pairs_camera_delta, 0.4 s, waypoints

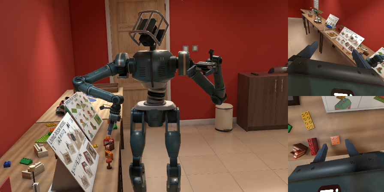R -218 221 1833, -27 95 18, -13 -22 97, 57. L 298 -128 1606, -64 40 -66, -75 -15 64, 110. Base. Camera 672, -4 -97 -22

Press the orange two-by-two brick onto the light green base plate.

R: position x=-2 y=+7 z=-1 rotation rx=+0.0 ry=+1.0 rz=+0.2 | L: position x=+0 y=+0 z=+0 | base forward=+0 left=+0 turn_left=+0.0
